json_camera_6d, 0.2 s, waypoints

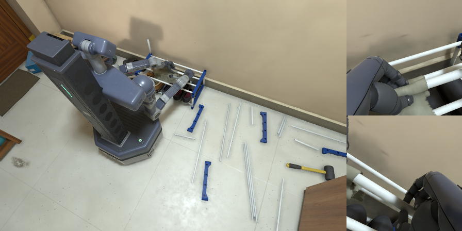R 128 -328 1691, 20 10 98, 40 -92 1, 2, tips 17 34 106, 18 58 108, 6 45 63, -10 43 56, -22 42 51. L 6 -376 1723, 49 59 64, -44 80 -41, 0, tips 15 -37 125, 21 -56 127, 4 -48 124, -12 -47 122, -27 -49 109. Base. Camera 1586, -5 -48 -88
{"right": {"position": [0.128, -0.328, 1.691], "rotation": [-0.895, -0.388, 0.220, 0.401, -0.916, 0.014], "gripper": 0.002, "thumb": [0.017, 0.034, 0.106], "index": [0.018, 0.058, 0.108], "middle": [0.006, 0.045, 0.063], "ring": [-0.010, 0.043, 0.056], "little": [-0.022, 0.042, 0.051]}, "left": {"position": [0.006, -0.376, 1.723], "rotation": [0.754, 0.081, -0.651, -0.438, 0.801, -0.409], "gripper": 0.000, "thumb": [0.015, -0.037, 0.125], "index": [0.021, -0.056, 0.127], "middle": [0.004, -0.048, 0.124], "ring": [-0.012, -0.047, 0.122], "little": [-0.027, -0.049, 0.109]}, "base": [0.000, 0.000, 0.000]}

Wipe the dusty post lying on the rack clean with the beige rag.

{"right": {"position": [0.123, -0.329, 1.692], "rotation": [-0.897, -0.385, 0.218, 0.398, -0.917, 0.016], "gripper": 0.000, "thumb": [0.019, 0.053, 0.095], "index": [0.023, 0.039, 0.096], "middle": [0.006, 0.045, 0.063], "ring": [-0.010, 0.043, 0.056], "little": [-0.021, 0.041, 0.051]}, "left": {"position": [0.007, -0.375, 1.722], "rotation": [0.752, 0.081, -0.654, -0.441, 0.800, -0.407], "gripper": 0.000, "thumb": [0.016, -0.054, 0.119], "index": [0.020, -0.043, 0.122], "middle": [0.004, -0.046, 0.123], "ring": [-0.012, -0.046, 0.122], "little": [-0.028, -0.049, 0.109]}, "base": [0.000, 0.000, 0.000]}
